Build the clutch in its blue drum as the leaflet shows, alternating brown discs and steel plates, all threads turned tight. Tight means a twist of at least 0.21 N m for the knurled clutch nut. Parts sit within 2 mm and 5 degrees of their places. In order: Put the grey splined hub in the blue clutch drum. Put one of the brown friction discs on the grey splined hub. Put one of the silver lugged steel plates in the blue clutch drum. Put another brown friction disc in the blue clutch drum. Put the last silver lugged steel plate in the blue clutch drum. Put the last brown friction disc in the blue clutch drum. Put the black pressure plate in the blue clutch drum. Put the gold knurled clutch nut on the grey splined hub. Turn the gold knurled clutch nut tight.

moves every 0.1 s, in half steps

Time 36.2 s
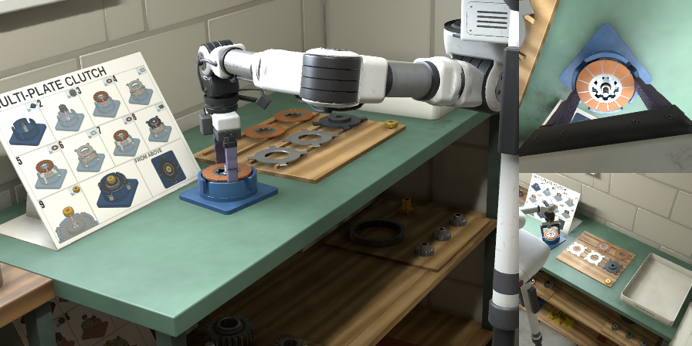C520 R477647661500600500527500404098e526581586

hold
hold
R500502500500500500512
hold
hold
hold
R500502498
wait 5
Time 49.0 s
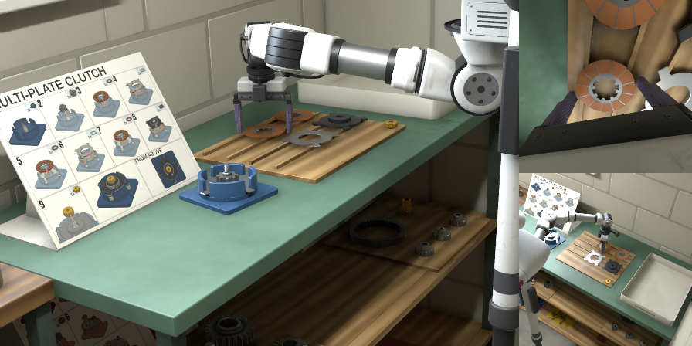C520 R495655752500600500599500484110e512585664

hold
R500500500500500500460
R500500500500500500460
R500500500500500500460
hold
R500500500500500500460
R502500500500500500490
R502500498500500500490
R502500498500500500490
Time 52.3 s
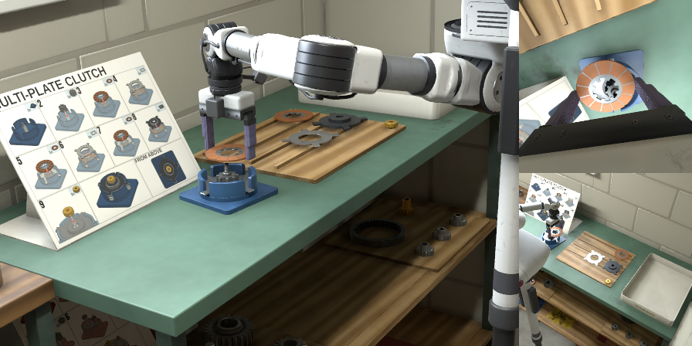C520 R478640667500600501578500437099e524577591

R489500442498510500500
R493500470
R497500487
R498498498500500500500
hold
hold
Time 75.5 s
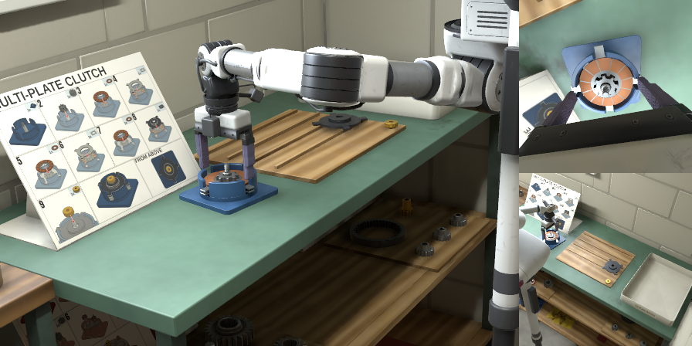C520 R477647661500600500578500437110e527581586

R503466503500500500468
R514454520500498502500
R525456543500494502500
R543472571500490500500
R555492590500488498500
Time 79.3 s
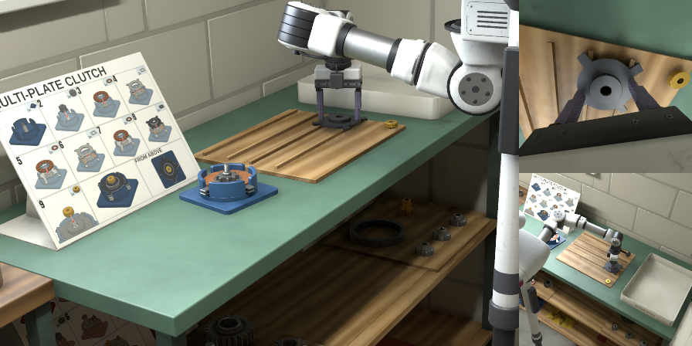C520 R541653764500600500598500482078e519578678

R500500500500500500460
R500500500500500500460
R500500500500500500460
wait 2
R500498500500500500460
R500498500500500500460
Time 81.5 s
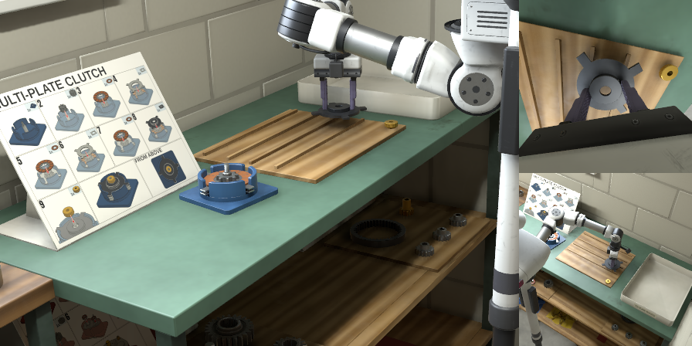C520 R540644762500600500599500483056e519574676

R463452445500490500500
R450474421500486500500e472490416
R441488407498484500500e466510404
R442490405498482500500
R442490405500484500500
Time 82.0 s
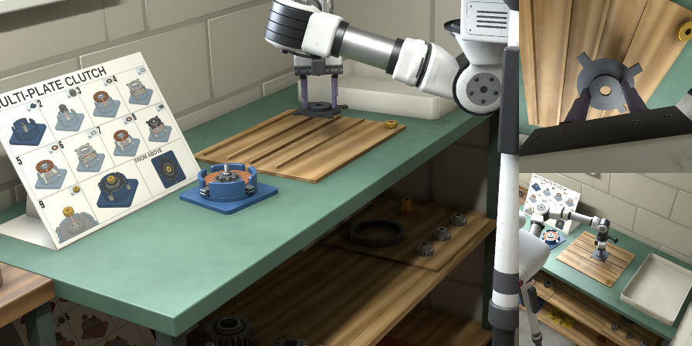C520 R527639742500600500600500496056e513572656

R444490405500484500500
R442490405500484500500
R442492405498482500500
R442492405500482500500
R442492405500484500500
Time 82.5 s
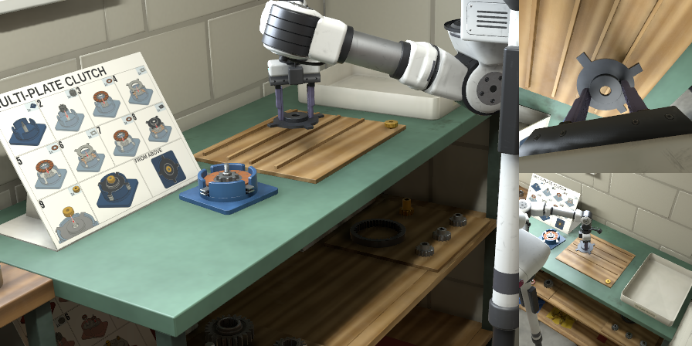C520 R514637720500600500600500510056e513570630

R440494404500484500500
R442496405498484500500
R441496407498484500500
R441496407500484500500
R442496405500482500500
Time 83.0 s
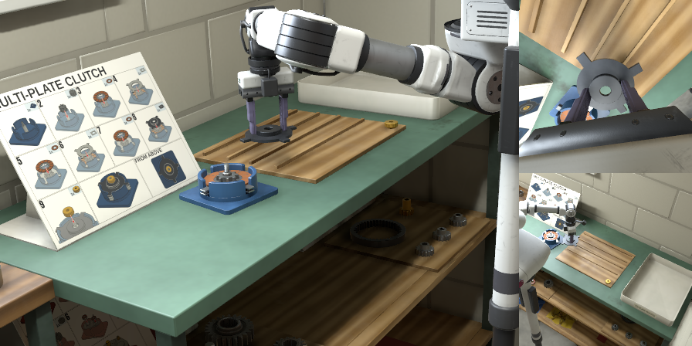C520 R498637695500600500597500524056e518570608

R442496405500482500500
R441498407500484500500
R441498407500484502500
R444498411500484502500
R451498419500486500500
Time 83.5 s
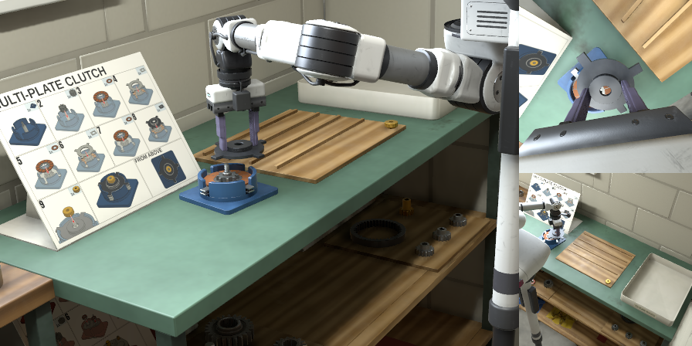C520 R482637669500600500592500539056e526571592

R461498436500488500500
R472498453498492500500
R485498474
R494498490500498500500
hold
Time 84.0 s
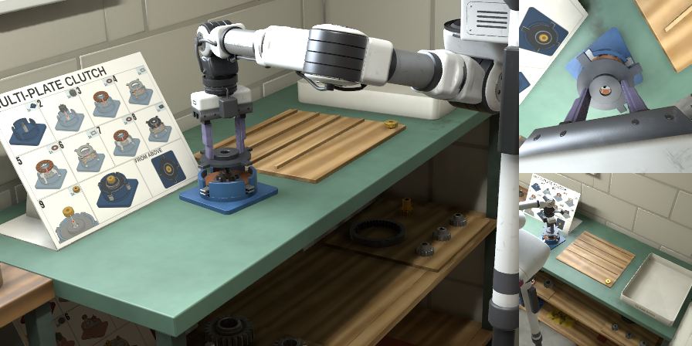C520 R477637661500600500590500544056e529572587

R500496500
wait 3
R500512500
R500526500
R500536500
R500532500
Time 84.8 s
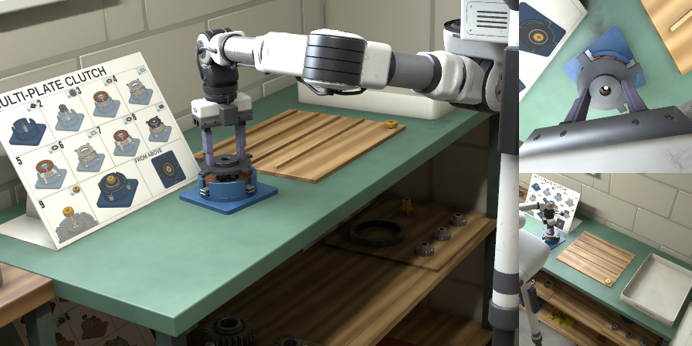C520 R477642661500600500590500544056e528575587

R502528500
R502524500
R500516500
hold
hold
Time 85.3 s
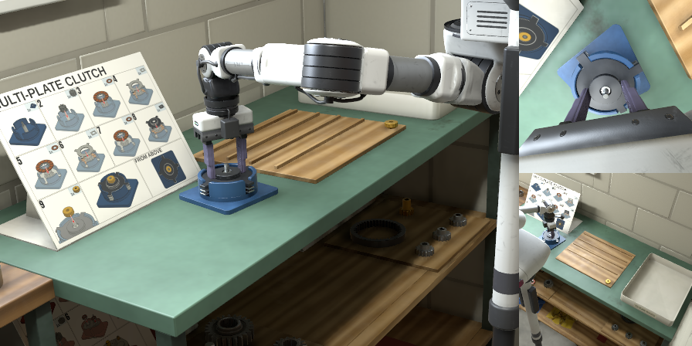C520 R477648661500600500590500544056e527577587

hold
hold
hold
R500500500500500500514
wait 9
R500502500
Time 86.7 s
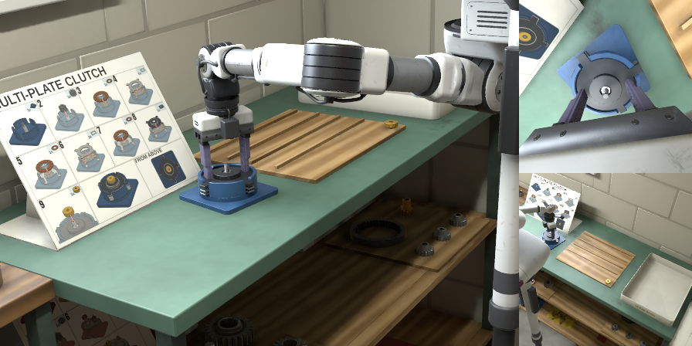C520 R477648661500600500590500544070e527577587

hold
hold
hold
R500482500
R502464500500500500484
R512450511500494500500
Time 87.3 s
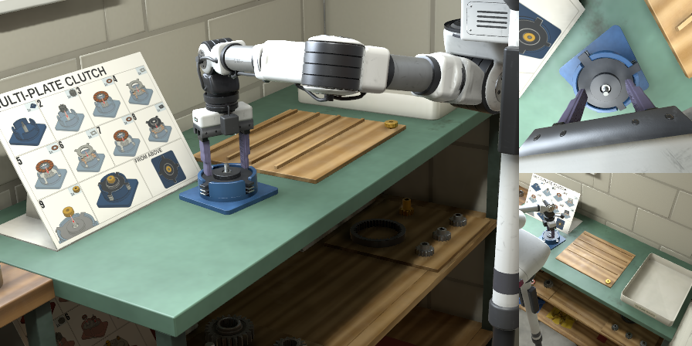C520 R477645661500600500590500544070e528576587

R527452525500488500500
R548468550500478500500
R568488569500470500500e490480526
R578500579500464498500e477506530
R581504578500464498500e474510535
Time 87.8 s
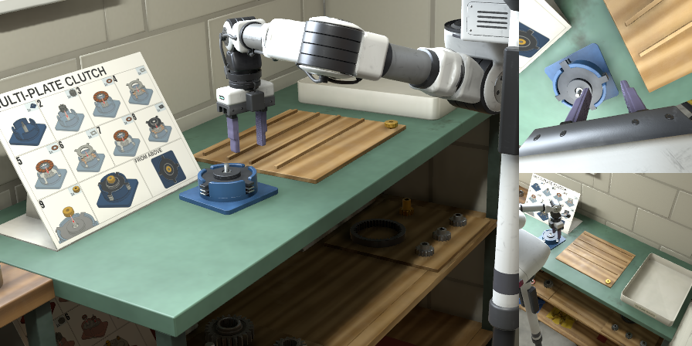C520 R488638672500600500581500559054e526571592

R579506577500464500500e474498543
R580504580500464500500e475486554
R580504580500464500500e467510556
R580506580500464498500e465516562
R578508579500462498500e470502569
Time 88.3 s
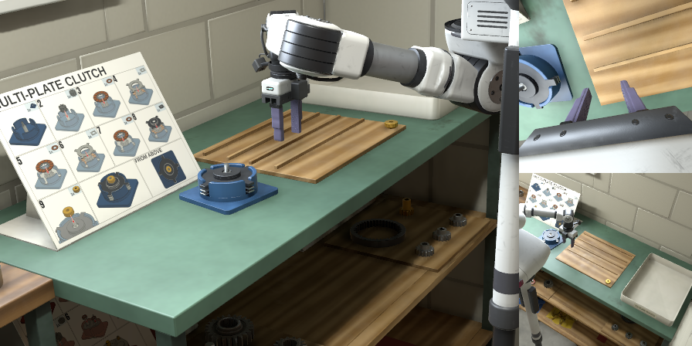C520 R509639692500600500559501581054e519572605

R578506579500462500500
R581506578500464500500e473502582
R579508577500464500500e472520588
R578510579502464498500e478516589
R578510579502464500500e488498598
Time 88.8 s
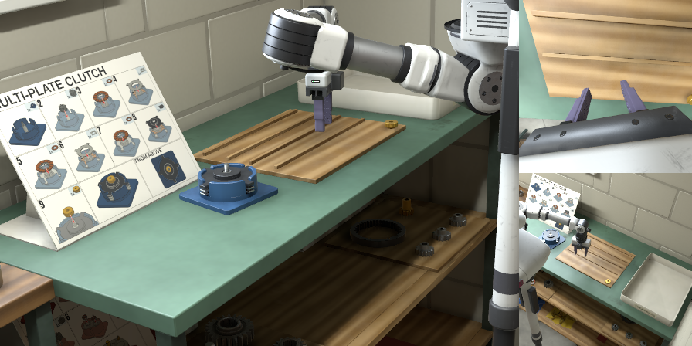C520 R531641715500600500527500596054e512573627

R578510579500462500500e495490602
R578514579500462498500e503490605
R578514579500464498500e509492605
R579514577500464500500e515494606
R579512577500464500500
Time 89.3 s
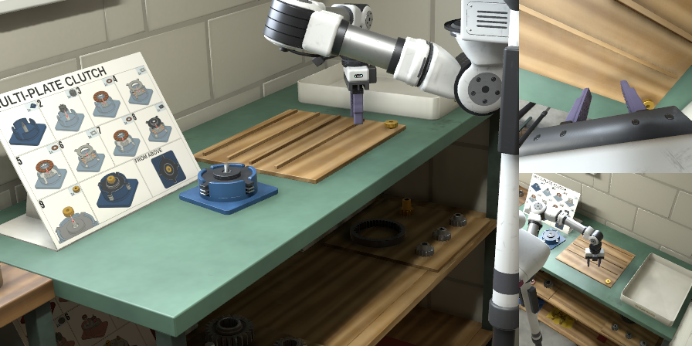C520 R551645735500600499495501600054e514570654

R577514577502464500500
R573514574502466500500
R567512568500468500500
R554508553500474500500
R539506537502482498500
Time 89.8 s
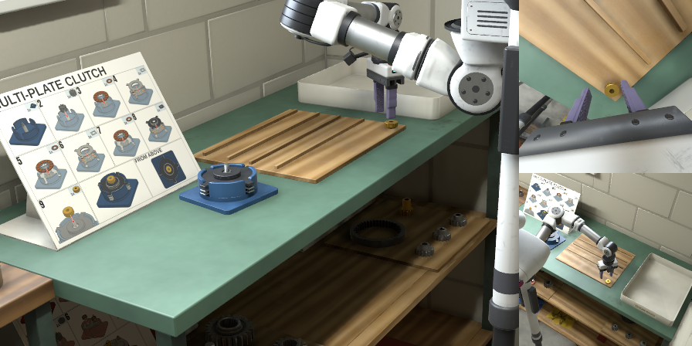C520 R568648751500600499468501595054e522570678

R522504521
R508502510500496500500
hold
hold
hold
hold
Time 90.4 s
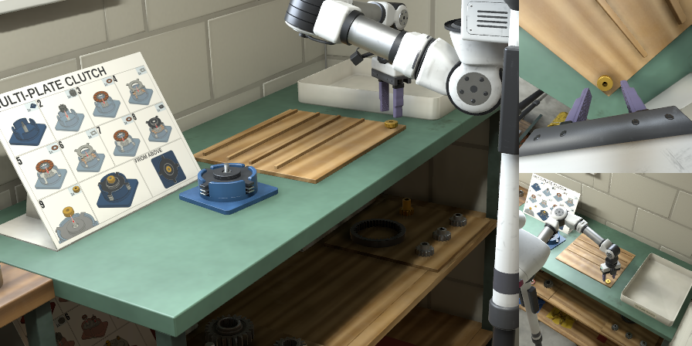C520 R571648755500600500462500593054e524570681

hold
R500516500
R500532498
R502538498
R502534498
R500522500
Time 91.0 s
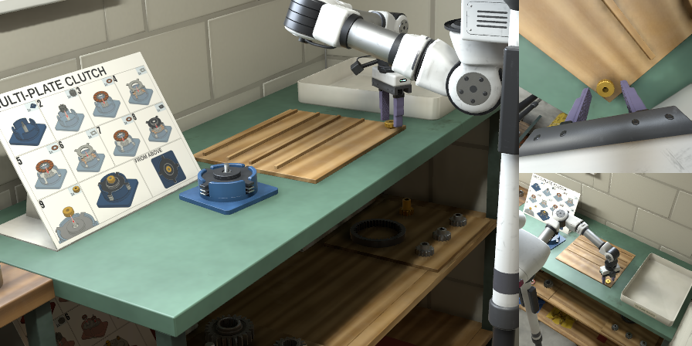C520 R572655755500600500462500593054e523573683

R500510500
hold
R500500500500500500460
R500500500500500500460
R500500500500500500460
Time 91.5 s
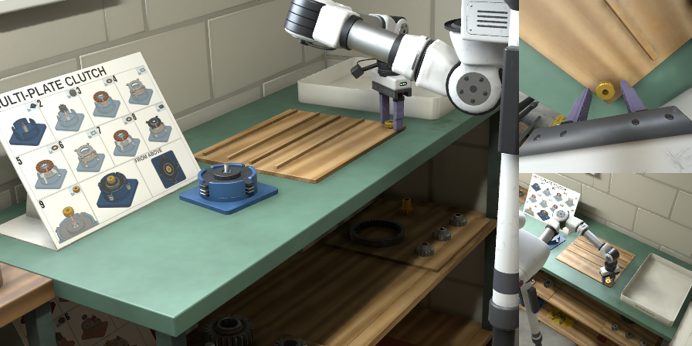C520 R572656755500600500462500593045e523574683

hold
R500500500500500500462
hold
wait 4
R500478500
R498458498
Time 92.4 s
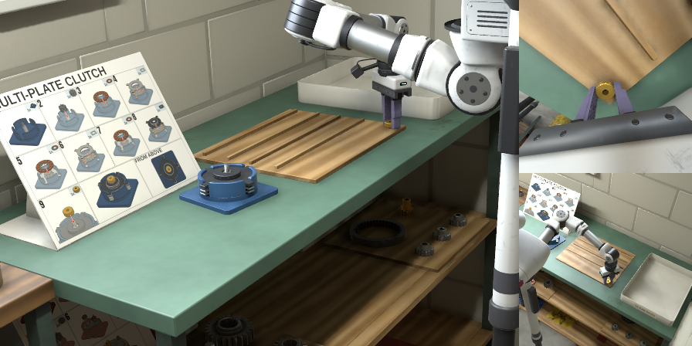C520 R572655755500600500462500593031e523573683

R490442490500496500500
R477442476500490500500
R451456454500480500500e474482433
R433476434500472500500e457512410
R421488423500466500500e456518398
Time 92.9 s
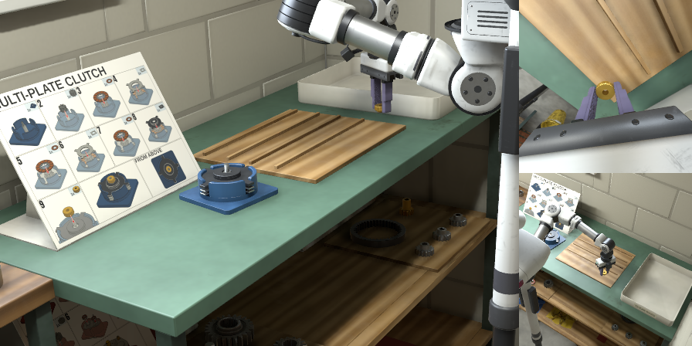C520 R565644748500600500454500589031e518569669

R422490421500464500500
R422490421498466500500
R422490421498466500500
R419490422498466500500
R419490422500466500500
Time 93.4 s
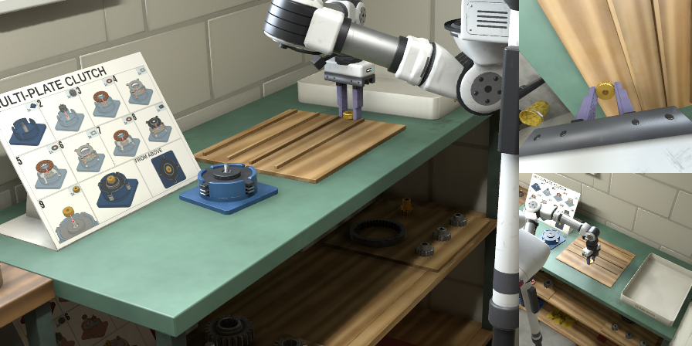C520 R543641726500600500427500568031e513567642

R422492421500466500500
R422494421500466500500e512498402
R421494423500466500500e515502407
R421496423498466500500e518502410
R422496421498466502500
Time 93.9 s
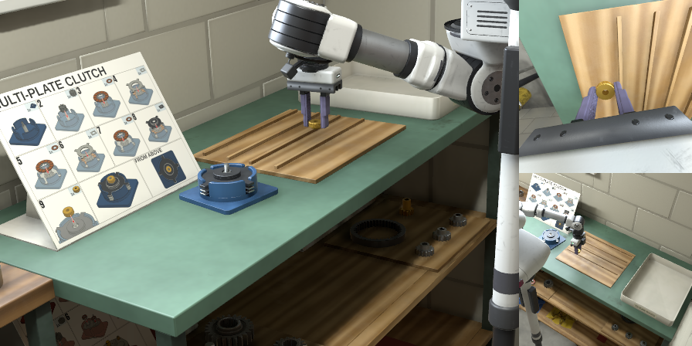C520 R522639706501600501410500543031e516567617

R420498420498466502500
R419498422500466500500
R419498422500466500500
R420500420500466500500
R422500421500466502500e524510450
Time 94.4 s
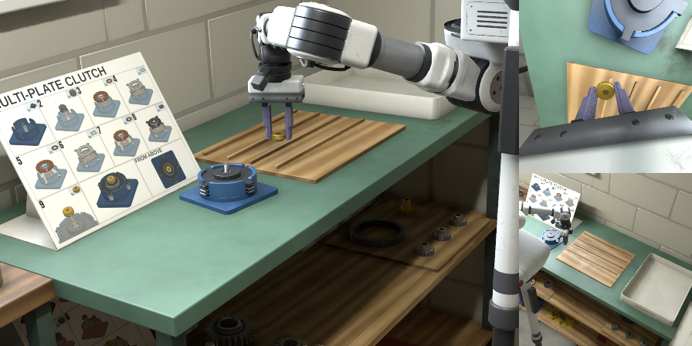C520 R504639688500600500402500517031e524566599

R422500421500466502500e523510454
R421500423500466500500
R425500425500468500500
R431500433500470500500
R444500446500476502500
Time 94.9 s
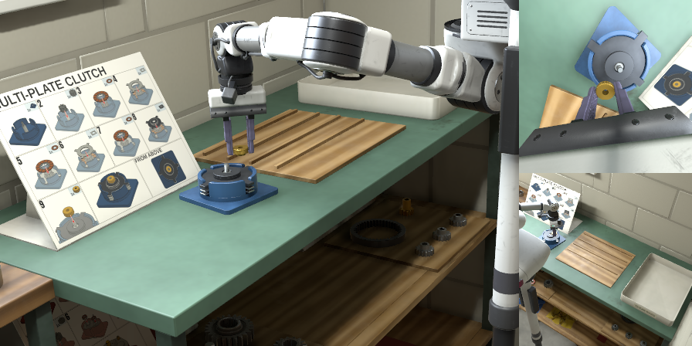C520 R483639666500600501401501485031e529568589

R460500460500482502500
R478500479
R492500492498496500500
hold
R500500500500500500500
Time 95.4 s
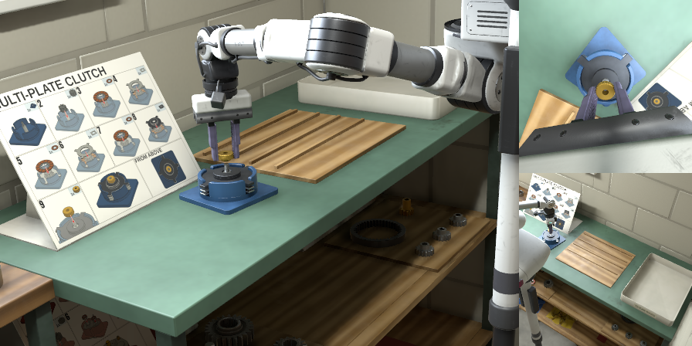C520 R477639661500600500403500477031e529569588

hold
hold
hold
R502510500
R502520500
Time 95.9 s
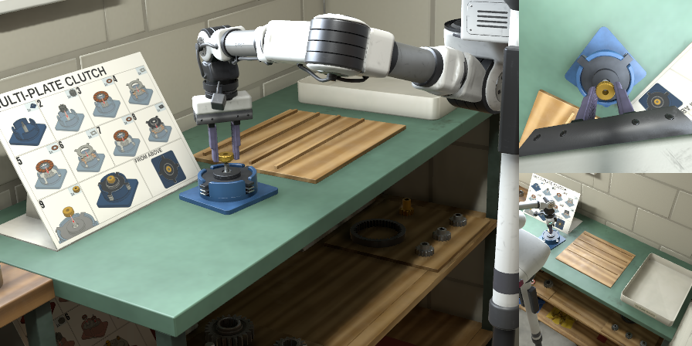C520 R477640661500600500403500477031e529569588

R500526500
R498522502
R498524502
R498524502
R500516500
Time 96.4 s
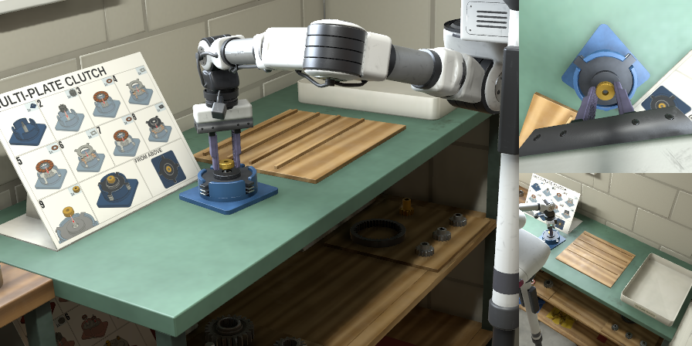C520 R477644661500600500403500477031e528571588

hold
hold
R500502498500550500500
R500502498500600500500
R500502498498626500500
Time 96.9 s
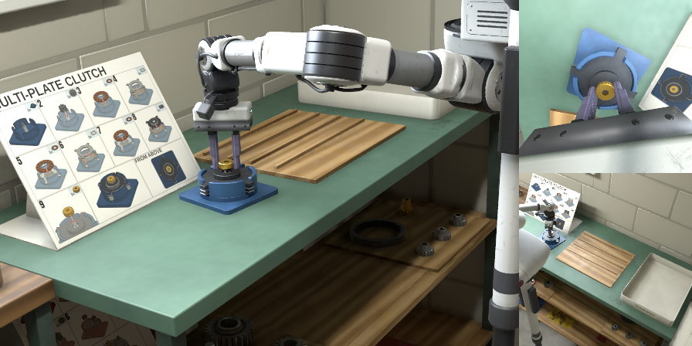C520 R477644661500600500402500520030e528573587

R498502498500628502500e494534492
R498502498500628502500
R498502498500628500500
R498502500500628500500
R498502500500630502500
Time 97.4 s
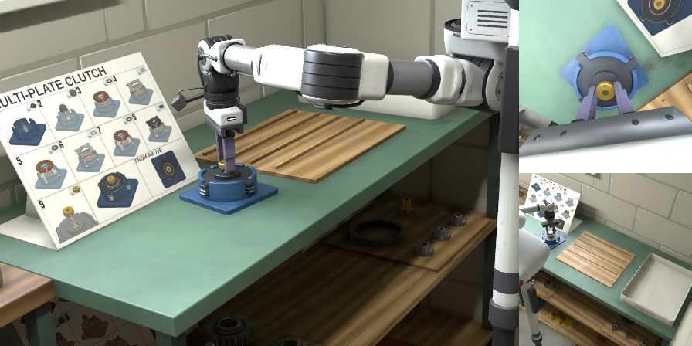C520 R477644661501600500475500597030e527580586

R498502500500630502500
R498502500500630502500
R498502500500628500500
R498502500500628500500
R498502502500628500500
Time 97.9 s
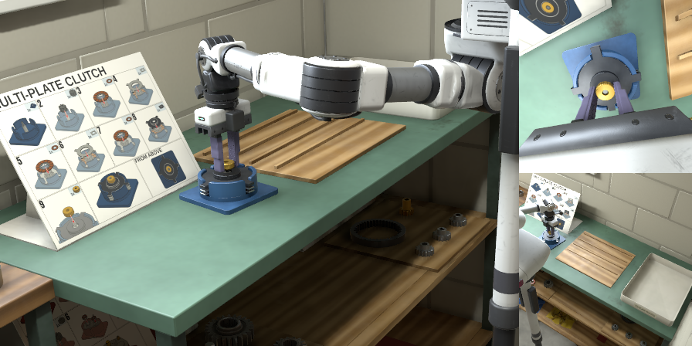C520 R477645661500600500577500564030e526584585

R498500502500630500500
R498500502500630502500
R500500502500630502500e496524501
R500500502500628500500
R500500502500628500500
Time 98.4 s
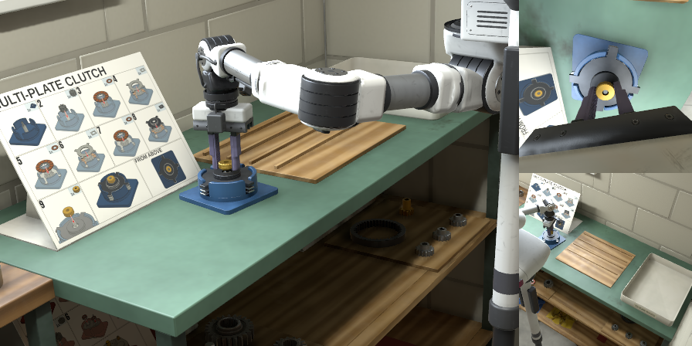C520 R477645661500600500591500459030e525589585

R500500502500628500500
R500500502500628500500
R500500502500628500500
R500500502500628500500
R500500502500628500500
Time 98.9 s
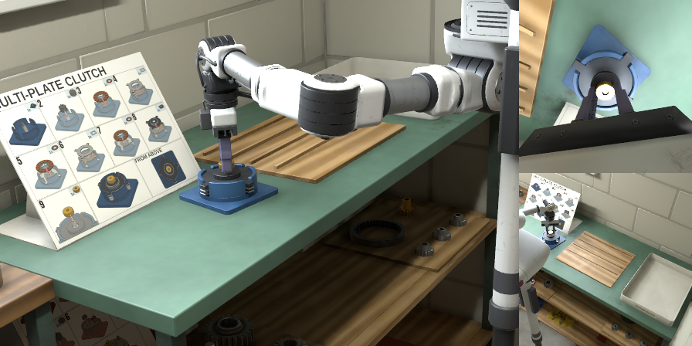C520 R477645661500600500502500400030e525592585

R500500502500628500500
R500500502500622500500
R500500502500608500510
R500500502500568500507
R500500502500530500500
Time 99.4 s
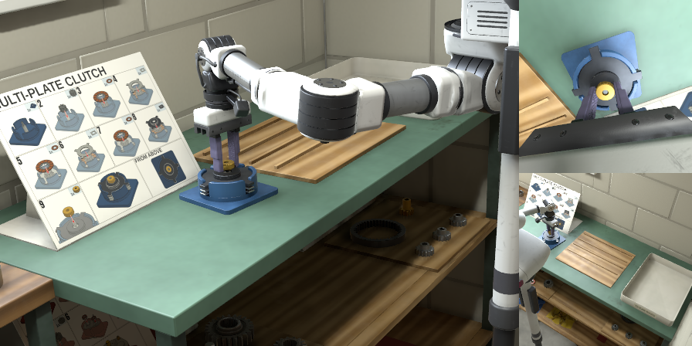C520 R477645661500600500426500432030e525594585

hold
hold
hold
hold
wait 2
R500500498500450500500
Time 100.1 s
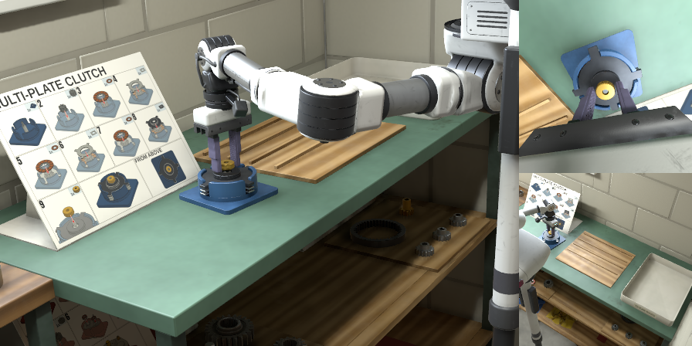C520 R477645661500600500427500432037e525594585

R500500498500400500500
R500500500500374500500
R500500500502372500500e503496497
R500500500500372500500
R500500500500372500500
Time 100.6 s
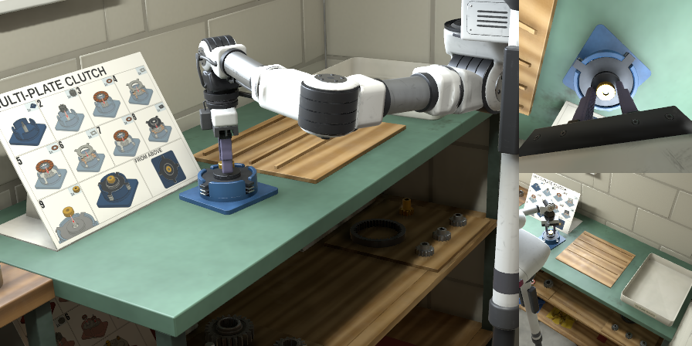C520 R477645661500600500516500401037e525592585

R500500500500372500500
R500500500500372500500
R500498500502372500500
R500498500502372500500e502494498
R502500498500372500500
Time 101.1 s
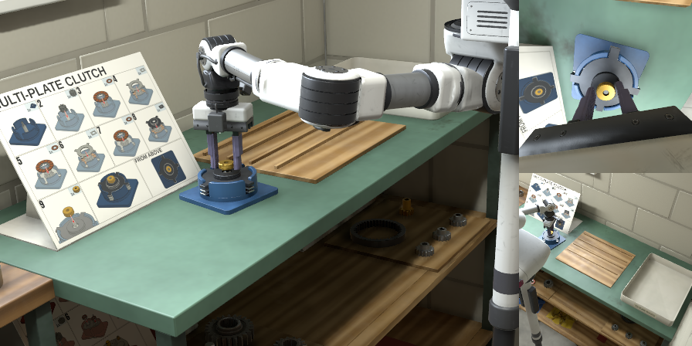C520 R477644661500600500596500472037e526589585

R500500500500372498500
R500500500500372500500
R500500500502372500500
R502500500502374500500
R500500500500372500500
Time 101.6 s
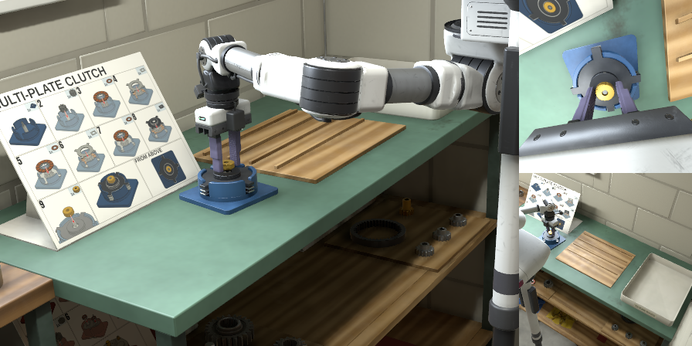C520 R477645661500600500559500581037e526585585

R500500500500372498500
R500500500500372500500e502486502
R500500500500372500500
R500500500500374500500
R500498500500378500500
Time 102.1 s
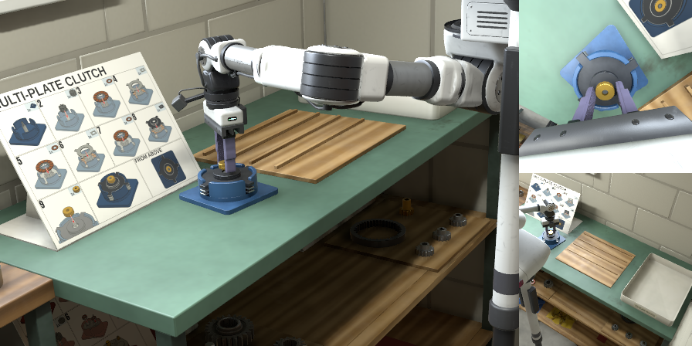C520 R477645661500600500463500593037e527580586

R500500500500388500462
R500500500500428500500
R500500500500468500500
hold
hold
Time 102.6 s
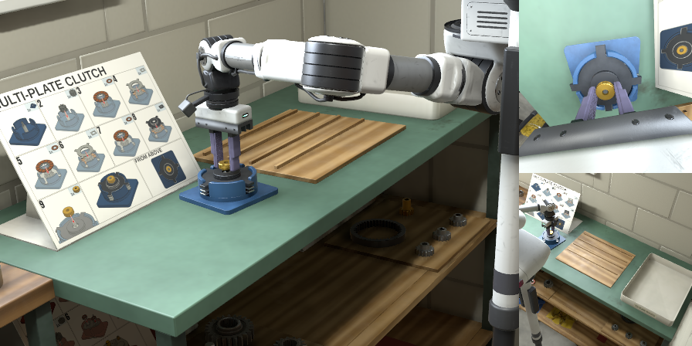C520 R477644661500600500420500560031e527577587

hold
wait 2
R500500500500550500500
R500500500500600500500
R500500500500626500500
R500500500500628500500
